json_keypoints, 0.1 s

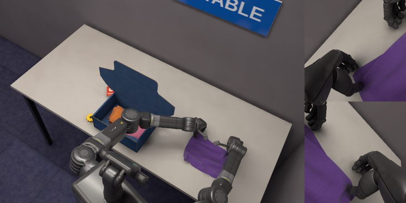R 717 -96 815, 1 1 -100, 89 46 2, 41, tips 15 16 124, 21 72 125, 4 72 125, -13 73 122, -27 74 110. L 671 85 815, 1 0 -100, -100 -2 -1, 36, tips 15 -20 124, 21 -71 125, 4 -71 125, -13 -72 122, -28 -73 109. Base. Camera -168 -320 2297, 43 40 -81, 72 -69 4
{"right": {"points": [715.5, -97.6, 935.3, 690.1, -110.3, 814.8, 744.3, -82.5, 815.8], "thumb": [15.1, 15.7, 123.9], "index": [21.0, 71.8, 125.3], "middle": [3.8, 71.6, 125.2], "ring": [-12.6, 72.6, 121.9], "little": [-27.3, 74.1, 109.6]}, "left": {"points": [669.4, 84.9, 934.9, 643.1, 84.3, 814.6, 698.8, 85.4, 815.3], "thumb": [15.1, -20.1, 124.1], "index": [21.0, -70.8, 125.4], "middle": [4.1, -70.7, 125.4], "ring": [-12.6, -71.8, 122.0], "little": [-27.7, -73.4, 109.3]}, "base": [0.0, 0.0, 0.000]}

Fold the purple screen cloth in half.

{"right": {"points": [719.5, -97.4, 933.6, 689.8, -112.5, 813.0, 753.0, -80.1, 814.3], "thumb": [15.2, 9.6, 123.9], "index": [21.0, 76.1, 125.3], "middle": [3.8, 76.5, 125.2], "ring": [-12.6, 76.9, 121.9], "little": [-27.3, 79.0, 109.6]}, "left": {"points": [671.2, 85.3, 933.6, 639.8, 84.7, 812.9, 707.6, 86.0, 814.3], "thumb": [14.6, -12.1, 123.6], "index": [21.0, -75.1, 125.4], "middle": [4.1, -74.9, 125.4], "ring": [-12.6, -76.0, 122.0], "little": [-27.7, -77.6, 109.2]}, "base": [0.1, 0.0, 0.000]}
